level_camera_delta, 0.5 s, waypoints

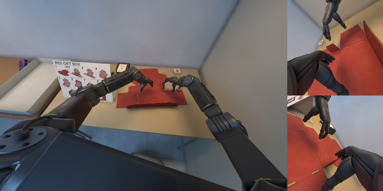R 199 584 504, -10 98 14, -57 -17 80, 81, tips 13 -10 103, 18 89 104, 3 90 105, -11 90 102, -23 88 85. L 24 593 497, -5 100 -3, -84 -5 -54, 81, tips 12 10 103, 18 -89 104, 3 -90 105, -11 -90 102, -24 -88 86. Base. Head 16 54. Camera 1472, 0 81 58, 100 0 0

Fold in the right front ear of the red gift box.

R529490436505518502468t500521501i500479501m500479500r500478500l500487506 L502580502500500500500t500500500i500500500m500500500r500500500 B500500500
